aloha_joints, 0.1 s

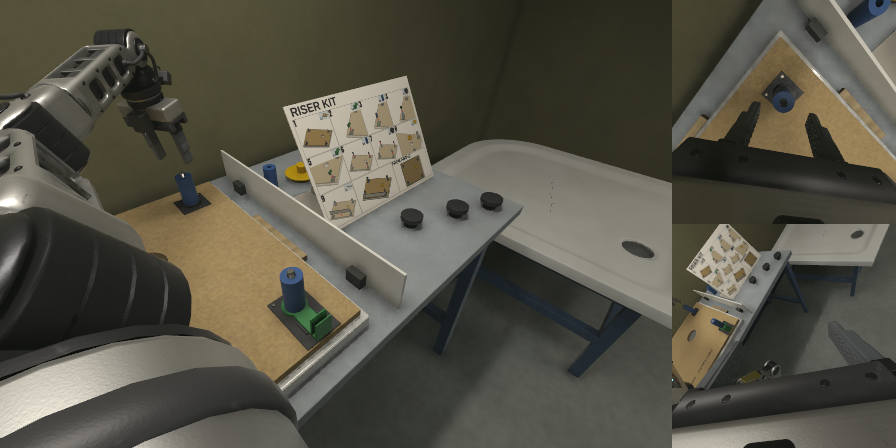R joints 91 108 -50 134 -45 66 0, 297 -258 1137, 52 62 -58, 63 -74 -22, 110. L joints 122 96 -102 45 -104 94 -19, 225 773 936, 12 8 -99, 55 -84 0, 60. Torso joints 347. Base. Head 50 38. Camera 96 66 1233, 51 60 -62, 77 -64 0
[2.122, 1.682, -1.772, 0.794, -1.812, 1.632, -0.328, 0.55, 1.594, 1.889, -0.878, 2.333, -0.777, 1.155, -0.002, 1.00, 0.347, 0.000, 0.000, 0.000, 0.872, 0.664]

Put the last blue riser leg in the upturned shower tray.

[2.120, 1.679, -1.775, 0.791, -1.809, 1.631, -0.328, 0.55, 1.592, 1.887, -0.878, 2.332, -0.780, 1.154, -0.001, 1.00, 0.347, 0.001, 0.000, 0.000, 0.872, 0.664]
